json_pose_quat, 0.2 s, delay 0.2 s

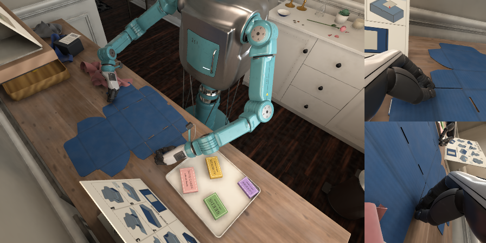R 576 -218 816, 48 -2 -88, 19 98 8, 0, tips 15 37 125, 21 47 124, 4 51 126. L 603 190 820, 9 -78 -61, -99 -11 -1, 2, tips 15 -37 125, 21 -49 125, 5 -59 125. Base. Camera 838 530 1575, -45 -41 -80, -70 71 3
{"right": {"position": [0.576, -0.218, 0.816], "rotation": [0.246, 0.100, 0.964, 0.015], "gripper": 0.000, "thumb": [0.015, 0.037, 0.125], "index": [0.021, 0.047, 0.124], "middle": [0.004, 0.051, 0.126]}, "left": {"position": [0.603, 0.190, 0.820], "rotation": [0.289, 0.668, -0.601, 0.331], "gripper": 0.002, "thumb": [0.015, -0.037, 0.125], "index": [0.021, -0.049, 0.125], "middle": [0.005, -0.059, 0.125]}, "base": [0.000, 0.000, 0.000]}

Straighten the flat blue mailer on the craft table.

{"right": {"position": [0.529, -0.194, 0.813], "rotation": [0.242, 0.084, 0.966, 0.019], "thumb": [0.017, 0.060, 0.116], "index": [0.020, 0.038, 0.120], "middle": [0.004, 0.044, 0.122]}, "left": {"position": [0.543, 0.204, 0.816], "rotation": [0.290, 0.678, -0.590, 0.328], "gripper": 0.000, "thumb": [0.016, -0.046, 0.122], "index": [0.021, -0.044, 0.123], "middle": [0.004, -0.056, 0.124]}}
